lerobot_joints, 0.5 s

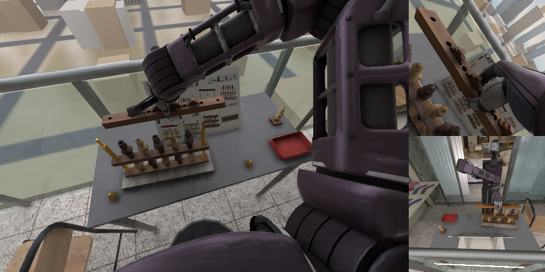R joints 125 23 -115 123 70 -63 87, 452 12 311, 6 -8 -100, 95 32 3, 31, tips 14 23 105, 17 65 107, 3 69 106, -11 55 105, -23 62 92. Torso joints 713. Base. Head -15 54. Camera 121 -19 624, 56 -15 -81, -25 -97 0
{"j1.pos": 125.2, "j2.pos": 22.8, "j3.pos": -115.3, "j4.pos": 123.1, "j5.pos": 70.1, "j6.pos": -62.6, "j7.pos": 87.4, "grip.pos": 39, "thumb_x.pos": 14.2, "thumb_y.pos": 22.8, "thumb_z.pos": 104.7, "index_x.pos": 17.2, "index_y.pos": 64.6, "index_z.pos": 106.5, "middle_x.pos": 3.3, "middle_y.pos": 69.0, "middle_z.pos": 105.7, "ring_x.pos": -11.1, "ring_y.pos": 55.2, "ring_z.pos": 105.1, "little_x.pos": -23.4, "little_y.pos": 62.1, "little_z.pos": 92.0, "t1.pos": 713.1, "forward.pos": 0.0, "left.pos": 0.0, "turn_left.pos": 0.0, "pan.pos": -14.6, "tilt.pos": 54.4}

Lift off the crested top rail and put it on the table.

{"j1.pos": 119.5, "j2.pos": 44.0, "j3.pos": -125.4, "j4.pos": 121.6, "j5.pos": 61.5, "j6.pos": -46.7, "j7.pos": 62.0, "grip.pos": 21, "thumb_x.pos": 13.8, "thumb_y.pos": 49.6, "thumb_z.pos": 94.1, "index_x.pos": 17.2, "index_y.pos": 49.9, "index_z.pos": 103.9, "middle_x.pos": 3.3, "middle_y.pos": 69.1, "middle_z.pos": 105.7, "ring_x.pos": -9.4, "ring_y.pos": 41.3, "ring_z.pos": 100.4, "little_x.pos": -22.9, "little_y.pos": 61.6, "little_z.pos": 91.3, "t1.pos": 712.8, "forward.pos": -0.1, "left.pos": 0.0, "turn_left.pos": 0.0, "pan.pos": -14.6, "tilt.pos": 54.3}
